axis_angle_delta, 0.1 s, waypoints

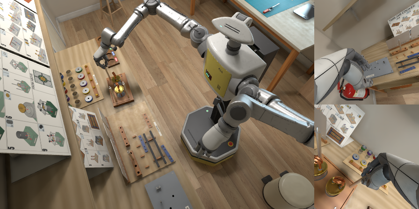R 671 -509 1031, -2 0 -100, 100 6 -2, 0, tips 17 40 134, 27 59 136, 6 52 132, -11 44 63. L 425 360 1255, 0 0 -100, -96 -26 0, 35, tips 14 -25 134, 26 -77 136, 7 -77 135, -11 -43 71. Base. Camera 659 554 2061, -15 -50 -85, -90 42 -8

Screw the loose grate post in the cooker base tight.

right position: 0.2 0.2 0.0; rotation: -0.01 -0.01 -1.00 47.6; thumb: 0.2 2.2 -0.9; index: -0.4 -1.5 -0.6; middle: 0.0 0.0 0.0; ring: 0.0 0.2 -0.3
left position: 0.0 0.0 0.0; rotation: -0.98 -0.19 0.02 0.1; gripper: 3.5; thumb: -0.1 0.0 0.0; index: 0.0 0.1 0.0; ring: 0.0 0.0 0.0
base: 0.0 0.0 0.0
